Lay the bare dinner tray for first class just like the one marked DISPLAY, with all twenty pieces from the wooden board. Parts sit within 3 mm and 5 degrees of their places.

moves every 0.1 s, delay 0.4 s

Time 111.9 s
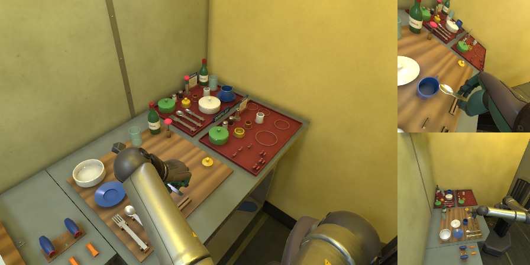C542 R483652361500600500566500575007t515534624i524556626m506557625r491540557l479541551e512605262

R557512546502500499500
R557513546e486490536
R557514546e485490541
R557514546e486488547
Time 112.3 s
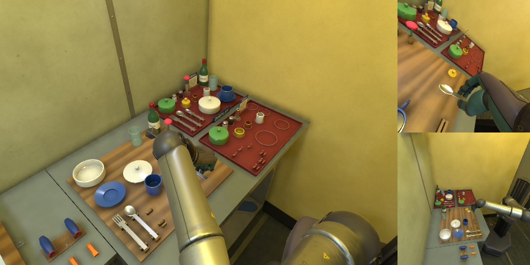C542 R501653376500600501566500575007t515534624i524556626m506557625r490542556l478542551e510601268

R557515546
R557515545
R556515545502500500500
R555515544
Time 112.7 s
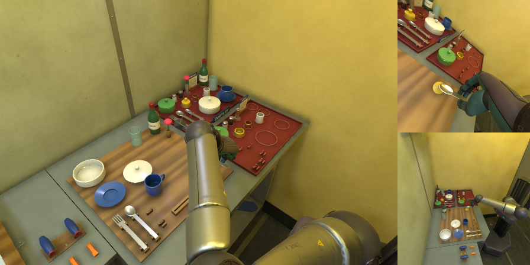C542 R519658391500600502566498576007t515534624i524556626m506557625r490542556l478542551e506597279

R550515540
R544514535
R532513526
R522511517
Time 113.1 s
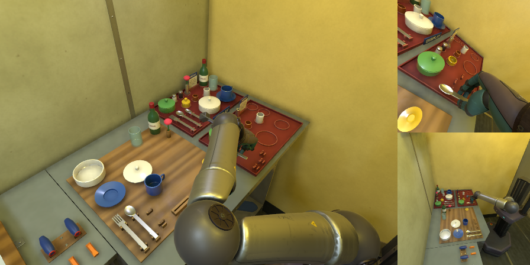C542 R539663407500600502565498576007t515534624i524556626m506557625r490542556l478542551e503590302

R512508509
hold
hold
hold
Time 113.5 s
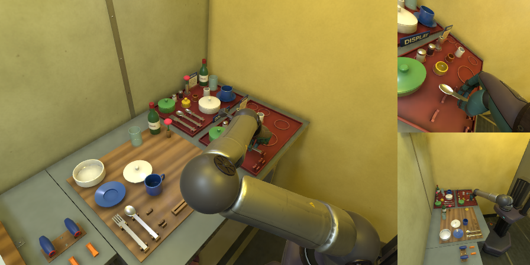C542 R551667417500600503566497575007t515534624i524556626m506557625r490542556l478542551e505586315

hold
hold
hold
Rt503514496r500501499
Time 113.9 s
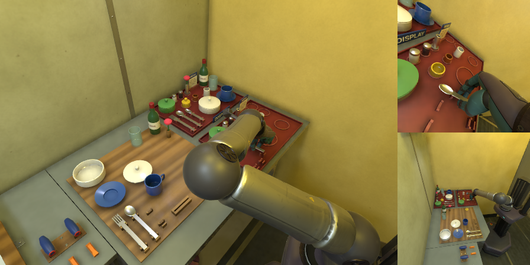C542 R554669419500600504565497576007t515534624i524556626m506557625r490542556l478542551e505585319

R500500499
hold
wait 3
R502499501500503500500
R503500501500505499500
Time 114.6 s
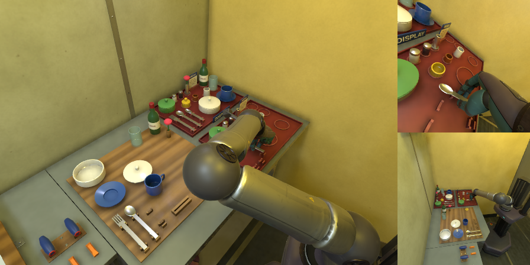C542 R553670419500600504566497575007t515534624i524556626m506557625r490543556l478542551e505585319

R503501501499505499500e491516502
R502502501
hold
hold
hold
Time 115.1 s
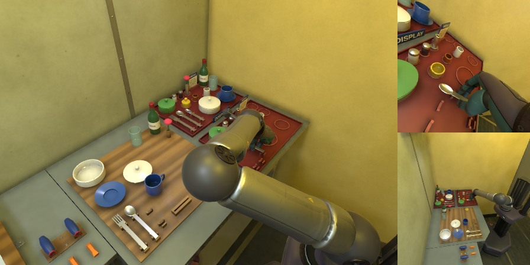C542 R554670419501600504567497574007t515534624i524556626m506557625r490543556l478542551e504587319

R501500500
R501501500
R501502500
R502503501
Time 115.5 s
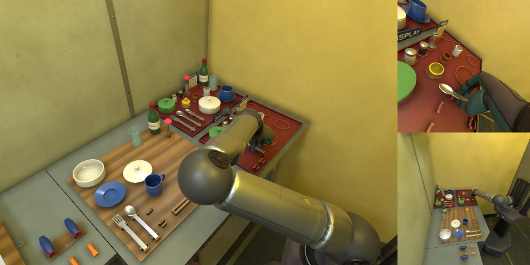C542 R554670420502600503569497572007t515534624i524556626m506557625r490543556l478542551e503590320

R502504501
R501504500
R501503500
hold
hold
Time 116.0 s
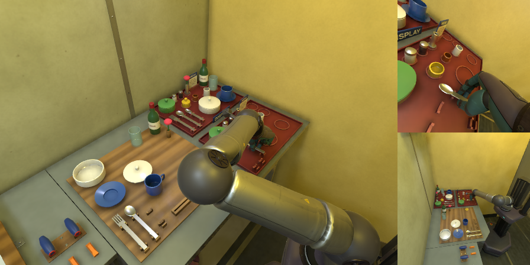C542 R554671420502600503569497572007t515534624i524556626m506557625r490543556l478542551e503590320

hold
Rt501511497i499493498m500495498
Rt500504499i500498499m500498499
Rt500499500i500501500m500501500
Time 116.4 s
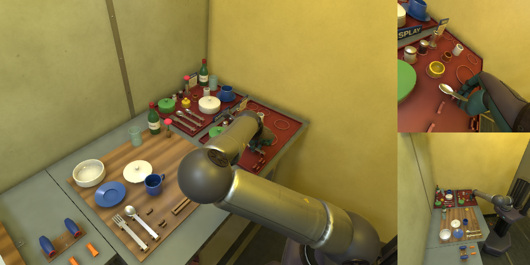C542 R554672420502600503569497572007t515534624i524556626m506557625r490543556l478542551e503590321

Rt500497500i500503500m500503500
Rt500495500i500505500m500505500
Rt500491500i499512499m500509500r500498504l500499504
Rt500496500i499509499m500507500r500499503l500499503
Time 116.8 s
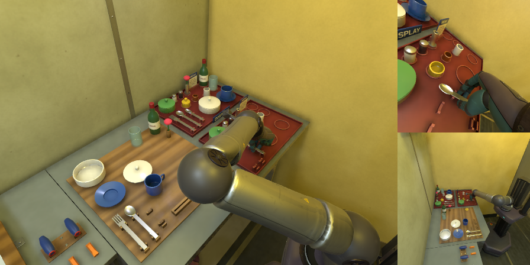C542 R554672420502600503569497572008t515533625i525556626m506557625r490543556l478542551e503590321

Rr500498506l501498505
Ri500501500r500499504l500500503
Ri500499500l500500503
R500499499r500500502l500500503
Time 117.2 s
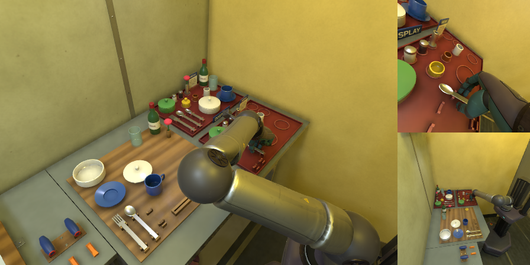C542 R554672420502600503569497572024t515526625i524565626m506565625r490541558l478541553e503590321

R499494498r500500502l500500502
R496489495r500500502
R487484488r500500502l501500501
R477482480r500500502
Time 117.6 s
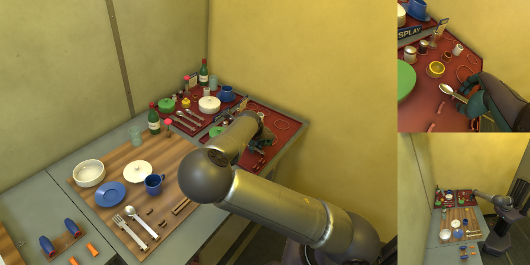C542 R554672420502600503569497572026t515526625i524567625m506567625r490540562l478540557e503590321

R464483469l501499501
R455486461
R450490456499499501500
R447493454e502519437
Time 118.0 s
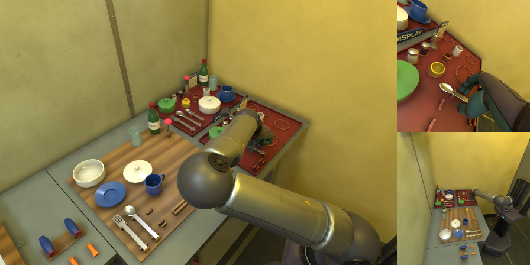C542 R551668417501600503569497572025t515526625i524567625m506567625r490540565l479540559e502590315

R447495454
R445497453
R446498453499499500500
R446498453
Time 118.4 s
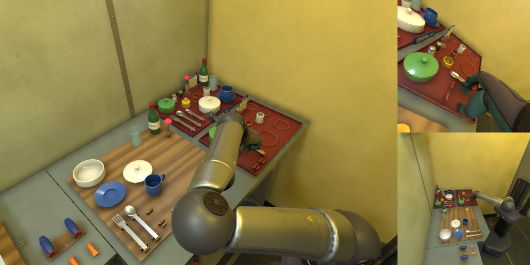C542 R537664406501600503569497573025t515526625i524567625m506567625r490540566l479539560e502593300

R446499454
R446499454499499501500e514516462
R446500453e514515466
R446500453e513515471
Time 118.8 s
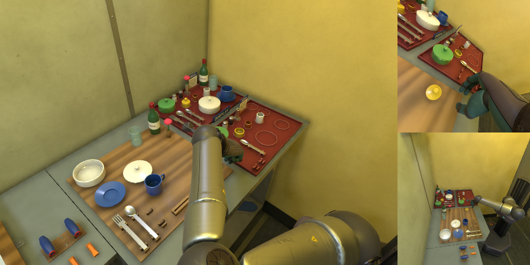C542 R520663390501600502568498573025t515526625i524567625m506567625r490540566l479539560e504600281

R445500453499499500500e511513476
R446501453499499500500e510512480
R446501453e508511484
R446502454499499501500e506510488
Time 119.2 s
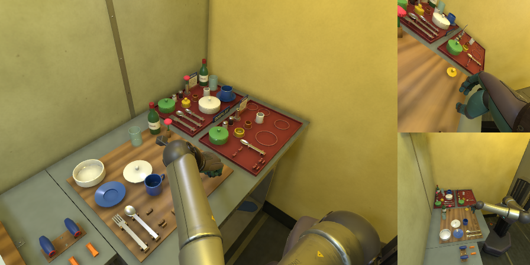C542 R502663376501600502568498574025t515526625i524567625m506567625r490540566l479539560e508605268

R446502454499499501500e503510492
R447502455e500510496
R453504458
R460506464499499501500
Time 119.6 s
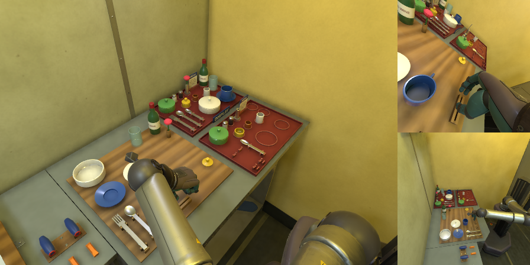C542 R482664358501600502567498574025t515526625i524567625m506567625r490540566l479539560e512610260

R470507474
R480507483
R490506491
R496503496499500500500
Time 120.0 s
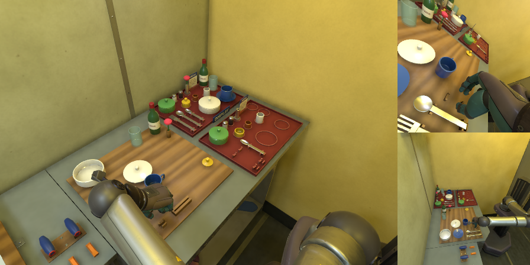C542 R468665346500600501567499575025t515526625i524567625m506567625r490540566l479539560e512613259

hold
hold
hold
hold
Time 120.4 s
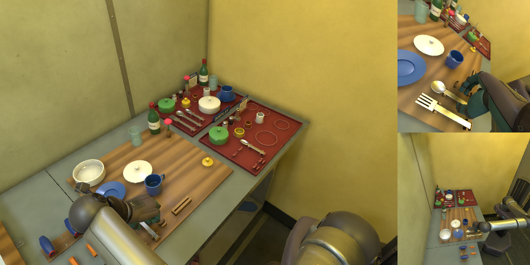C542 R461667340500600501566499575025t515526625i524567625m506567625r490540566l479539560e512614259

hold
hold
R501499501
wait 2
R502507501t500506500i500496500m500495500
R502513501
R502514501t500506500i500496500m500495500
Rt500505500i500496500m500495500
Rt500505500i500496500m500495500
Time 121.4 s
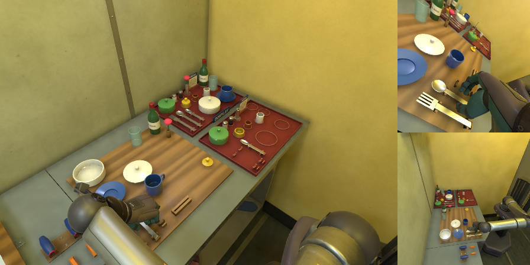C542 R461667340500600500566500575025t515526625i524567625m506567625r490540566l479539560e511614259

Rt500505500i500495500m500495500
Rt500500499i500495500m500499499
R501500500t500503499i500499500m500498499
Rt501509497i499498499m500496498r500500499l500500499
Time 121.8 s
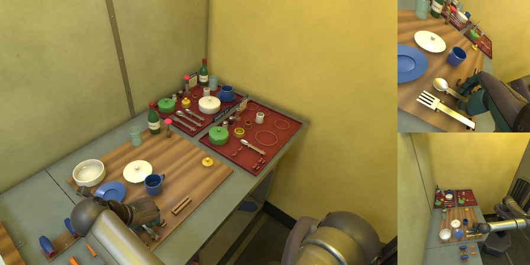C542 R461671340500600500566500575013t515533625i524562625m506561626r490540566l479539560e511616259

Rt501515496i499497498m500494498r500500497l500500497
Rt502517495i499494498m499492497
R501498501r500500497l501500497
R501494501t501515495r500500497
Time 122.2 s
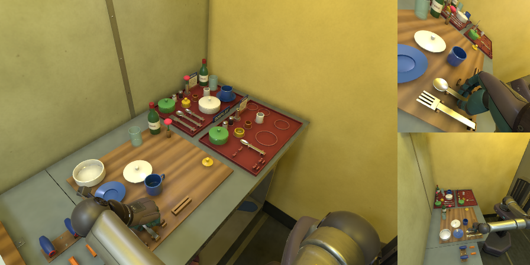C542 R461671340500600500566500575010t515533625i524558626m506558625r490540566l479539560e511616259

R502487501i499493497r500500497l501501498
R504476503r500500497l500500498e502492500
R509465507e504486500
R521461516r500501497l500500498e505482500
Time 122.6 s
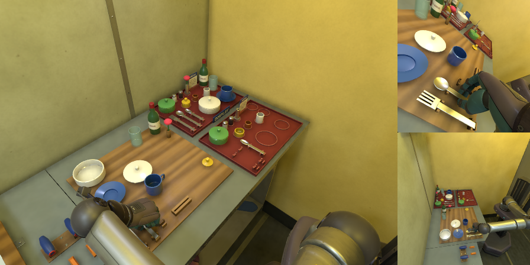C542 R461671340500600500566500575007t515536625i524559625m506558626r490540563l479539557e511616259

R533462526e507479500
R544471536e506482500
R551481542501500500500r499501499l500501499
R555491545
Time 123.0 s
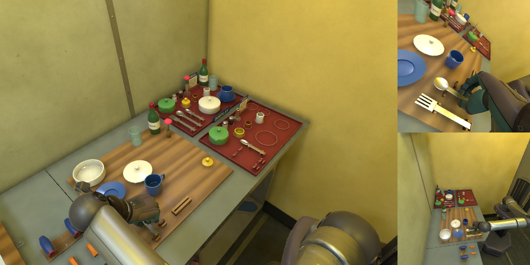C542 R461665341500600500566500575007t515536625i524558625m506558626r490540559l479539554e512613259

R557497546
R558502546501500500500r500501499l500501499
R557505546e495492511
R557507545502500500500
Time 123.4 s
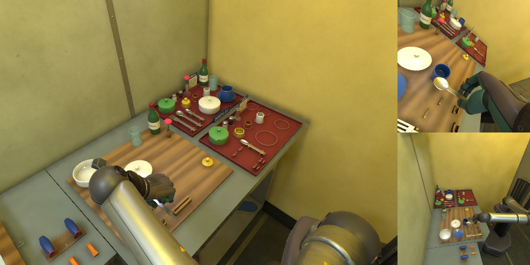C542 R473655351500600500566500575007t515536625i524558625m506558626r490541557l479540552e513607260

R557509546
R557510545
R557511545
R557511545501500500500e485490534
